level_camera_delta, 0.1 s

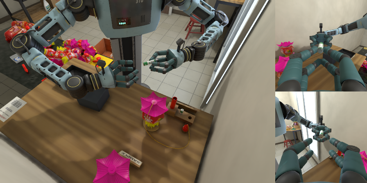R -25 434 456, 92 0 39, 39 0 -92, 42, tips 19 -29 131, 19 29 131, -19 29 131, -19 -29 131. L 61 435 492, -92 2 -38, -38 0 92, 8, tips 19 10 130, 19 -14 130, -19 -5 130, -19 5 130. Base. Camera 1465, -1 78 63, 100 1 0

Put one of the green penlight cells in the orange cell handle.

R500500500500500500501t500500500i500500500m500501500r500499500 L499500501499499503492t500491497i500515493m500513493r500487493 B500500500
